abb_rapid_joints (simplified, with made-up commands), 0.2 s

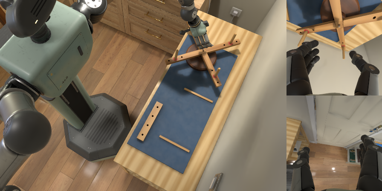R joints 137 1 105 138 77 -16 -159, 445 -490 455, 74 -11 -66, 17 -92 34, 126, tips 0 -75 145, 23 74 147, 0 74 147, -23 74 147. L joints 66 93 -84 109 -49 -24 39, 485 585 242, 45 24 -86, -50 87 -2, 79, tips 0 49 145, 23 -47 147, 0 -47 147, -23 -47 147. Torso joints 884. Base. Camera 614 -245 1417, -19 30 -93, 86 51 -1
T_ROB_R: MoveAbsJ [136.9,1.0,104.7,137.6,76.6,-16.1,-158.5], v10, fine, tool0;
T_ROB_R: g_MoveTo 126.1;
T_ROB_R: Set_thumb [0.0,-75.3,145.1];
T_ROB_R: Set_index [23.0,73.6,146.7];
T_ROB_R: Set_middle [0.0,73.6,146.7];
T_ROB_R: Set_ring [-23.0,73.6,146.7];
T_ROB_L: MoveAbsJ [66.3,93.4,-83.6,108.6,-48.7,-24.3,38.7], v10, fine, tool0;
T_ROB_L: g_MoveTo 79.2;
T_ROB_L: Set_thumb [0.0,49.4,145.2];
T_ROB_L: Set_index [23.0,-47.4,147.0];
T_ROB_L: Set_middle [0.0,-47.5,147.0];
T_ROB_L: Set_ring [-23.0,-47.2,146.9];
Set_torso [884.0];
Set_base [0.0,0.0,0.0];

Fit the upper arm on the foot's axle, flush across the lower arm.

T_ROB_R: MoveAbsJ [136.9,0.9,104.8,137.5,76.5,-16.2,-158.4], v10, fine, tool0;
T_ROB_L: MoveAbsJ [66.0,97.3,-83.4,114.4,-45.1,-25.9,35.2], v150, fine, tool0;
T_ROB_L: g_MoveTo 79.7;
T_ROB_L: Set_thumb [0.0,49.5,145.3];
T_ROB_L: Set_index [23.0,-47.5,146.9];
T_ROB_L: Set_middle [0.0,-47.6,147.0];
T_ROB_L: Set_ring [-23.0,-47.3,146.9];
Set_base [0.2,-0.2,0.0];
